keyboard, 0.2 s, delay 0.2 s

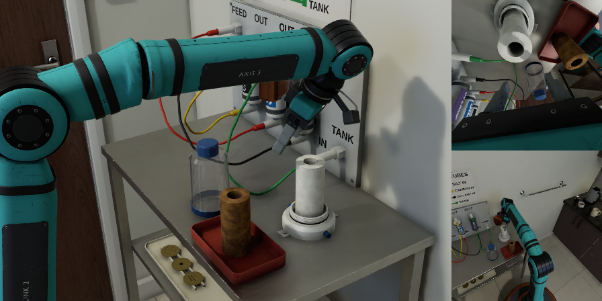R 103 521 1051, -41 88 23, -48 0 -88, 72. Camera 719, -2 46 89, 100 4 0

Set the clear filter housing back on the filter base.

> a45 r1 w18 k5 l8 x8
